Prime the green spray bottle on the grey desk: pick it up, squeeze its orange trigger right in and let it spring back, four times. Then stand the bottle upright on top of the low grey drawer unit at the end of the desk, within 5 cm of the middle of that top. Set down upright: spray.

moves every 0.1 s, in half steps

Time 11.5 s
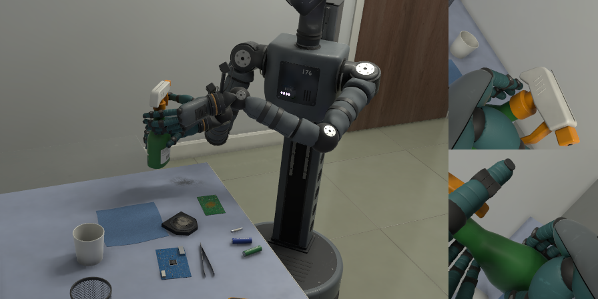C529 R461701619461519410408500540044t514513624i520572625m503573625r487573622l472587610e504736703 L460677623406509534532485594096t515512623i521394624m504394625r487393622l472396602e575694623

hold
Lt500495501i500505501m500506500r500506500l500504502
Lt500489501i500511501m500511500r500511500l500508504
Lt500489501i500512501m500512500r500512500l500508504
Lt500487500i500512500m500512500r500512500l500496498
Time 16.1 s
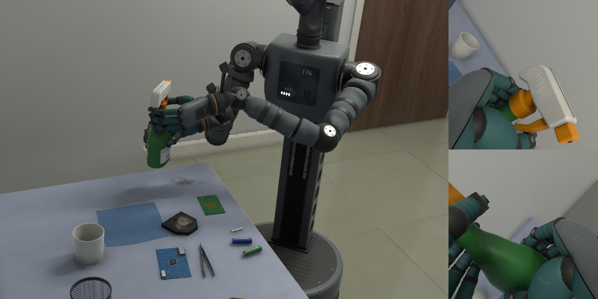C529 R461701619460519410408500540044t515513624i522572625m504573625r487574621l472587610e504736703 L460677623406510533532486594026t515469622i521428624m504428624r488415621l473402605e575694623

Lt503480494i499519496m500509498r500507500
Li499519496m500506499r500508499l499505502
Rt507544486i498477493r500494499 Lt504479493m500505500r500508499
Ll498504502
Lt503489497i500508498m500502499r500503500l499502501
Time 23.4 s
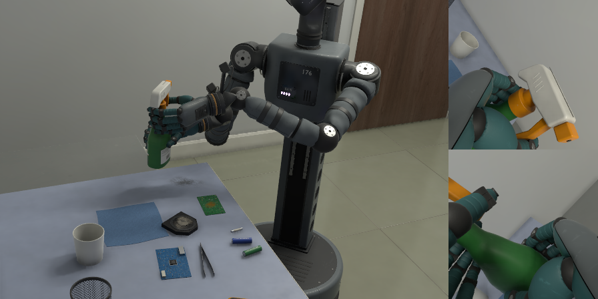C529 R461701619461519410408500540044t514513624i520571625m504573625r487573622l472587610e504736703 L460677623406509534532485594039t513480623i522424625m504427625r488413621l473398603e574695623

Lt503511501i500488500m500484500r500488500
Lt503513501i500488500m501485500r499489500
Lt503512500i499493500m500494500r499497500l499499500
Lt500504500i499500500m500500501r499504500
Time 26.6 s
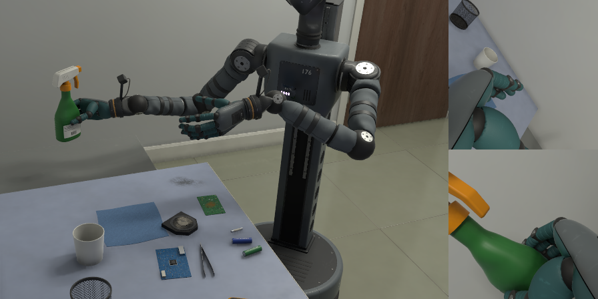C529 R387720682433519428427499568044t514513624i520572625m503573626r487573622l472587610e491726736 L483675615406509534532485594096t515512623i521396625m504394625r487393621l472395602e597694614

R495594509e529532460
R501594503e530532451
R504588499e527528444
R504580499e522522438
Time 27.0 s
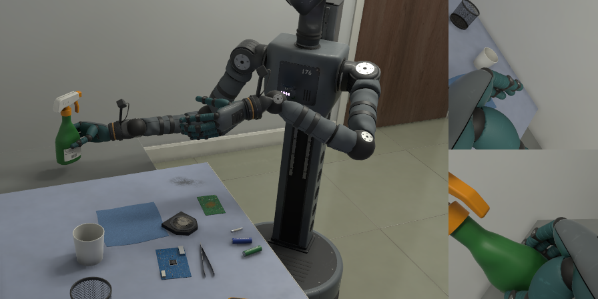C529 R386741682433520429427499569044t514513624i520572625m503573626r487573622l472587610e498733726 L484675615406509534532485594096t515512623i521396625m504394625r487393621l472395602e597694614

R504566499e515514440
R505548498e508508448
R503530499e502504458
R502520501e500502466
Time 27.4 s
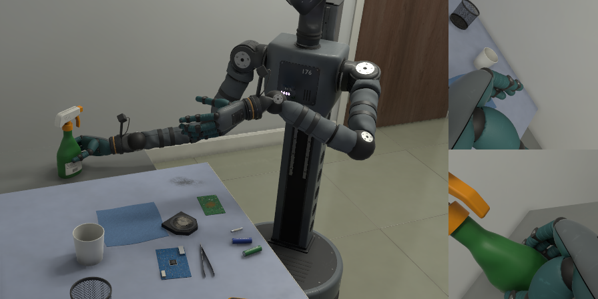C529 R386752682433520429427499569044t514513624i520572625m503573626r487573622l472587610e501736715 L484675615406509534532485594096t515512623i521396625m504394625r487393621l472395602e597694614

R502512501e497500478
Re498498489
hold
hold
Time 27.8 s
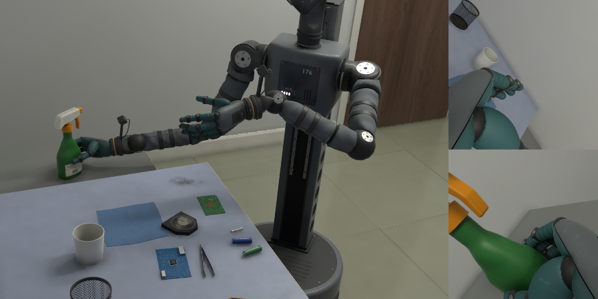C529 R386753682433519429427498568044t515513624i520572625m503573626r487573622l472587610e501736712 L484675615406509534532485594096t515512623i521396625m504394625r487393621l472395602e597694614

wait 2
Rt502534492i500482495m501491497r500495499
Rt500512499i500494499m500497499r500498500
Rt500499500i500501500m500501500r500501500
Rt500499500i500502500r500502500l500501500
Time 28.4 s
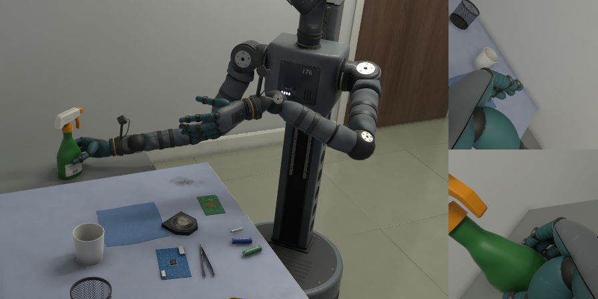C529 R386753682433519429427499569048t516510625i521573626m504573626r487574622l472587610e501736712 L484675615406509534532485594096t515512623i521396625m504394625r487393621l472395602e597694614

R504502501t500499500i500502500m500502500r500503500l500502499
Rt499499500i500502500m500503500r500503500l500503499
R502498501t499497499i500505500m500506500r500505500l500506498
Rt499495500i500510500m500510500r500510500l500510496
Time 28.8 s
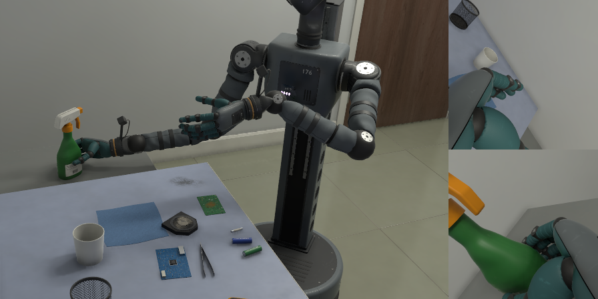C529 R386754682433520429427499569054t515508624i521577626m504578626r487578622l472593608e501736712 L483675615406509534532485594096t515512623i521396625m504394625r487393621l472395602e597694614

Rt500492500i500515500m500514500r500514500l500510495
Ri500513500m500512500r500512500l500508496
Rl500507496
Rt500499500l500505497
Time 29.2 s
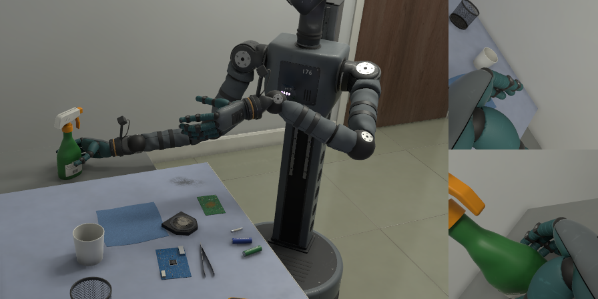C529 R386754682433520429427499569075t515501624i521592626m503592626r487592622l473600604e501736712 L484675615406509534532485594096t515512623i521396625m504394625r487393621l472395602e597694614

R505496504l500502499
R515494516l499501500
R528490529l499500500e521506548
R539484540l500498501e529506566
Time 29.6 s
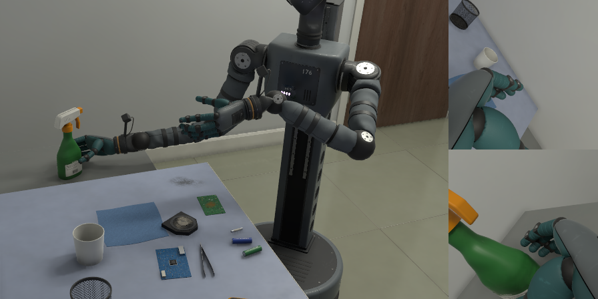C529 R390752686432520429427499569076t515501624i521592626m503592626r487592622l472601604e503737718 L484675615406509534532485594096t515512623i521396625m504394625r487393621l472395602e597694614

R545478546l500497501e536502572
R550472550l500497502e538496577
R551464553l500497502e539488580
R548464549l501496502e538482571
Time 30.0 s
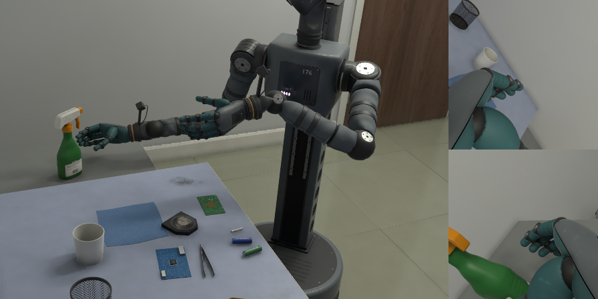C529 R401746697432520429427499569076t515501624i521592626m503592626r487592622l472597606e512736735 L484675615406509534532485594096t515512623i521396625m504394625r487393621l472395602e597694614

R542468543l500496502e533482556
R531476532l500498501e524486540
R521482525e516488527
R512488513e508494513
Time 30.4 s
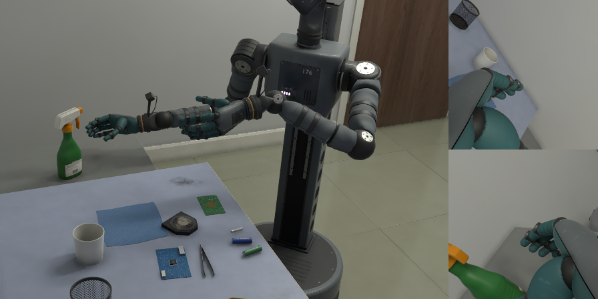C529 R407741704432520429427499569076t515501624i521592626m503592626r487592622l472594608e518732746 L484675615406509534532485594096t515512623i521396625m504394625r487393621l472395602e597694614

Re501498503
hold
hold
hold
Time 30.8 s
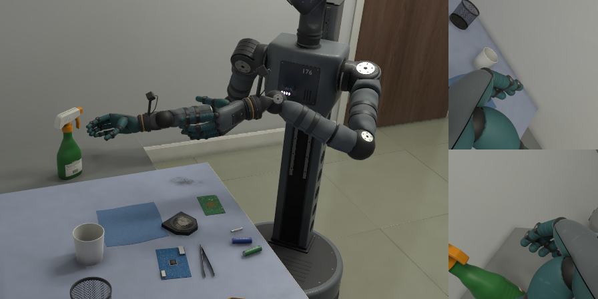C529 R407741704433520429427499569076t515501624i521592626m503592626r487592622l472594608e519732746 L484675615406509534532485594096t515512623i521396625m504394625r487393621l472395602e597694614

hold
hold
hold
hold
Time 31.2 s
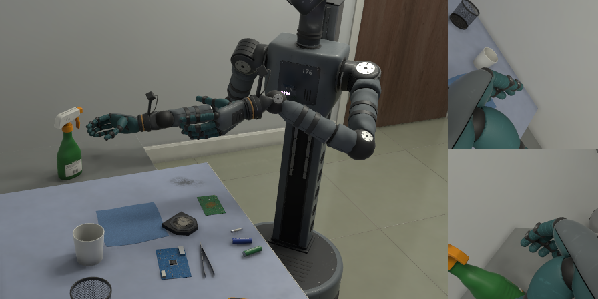C529 R407741704433520429427499569076t515501624i521592626m503592626r487592622l472594608e519732746 L484675615406509534532485594096t515512623i521396625m504394625r487393621l472395602e597694614

done
